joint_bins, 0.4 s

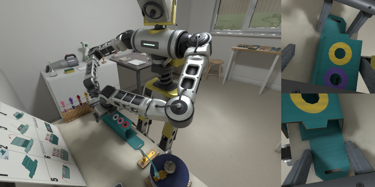R joints 54 59 -87 111 -97 48 -45, 350 -154 795, 0 49 -87, 100 0 0, 59. L joints 57 19 -79 96 -105 64 -17, 367 -81 852, -11 -53 -84, -99 0 13, 110. Torso joints 428. Base. Camera 601 463 1294, -58 -64 -50, -72 69 -4

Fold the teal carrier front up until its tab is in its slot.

128 128 128 128 128 128 128 115 117 127 120 125 116 118 128 255 128 128 128 128
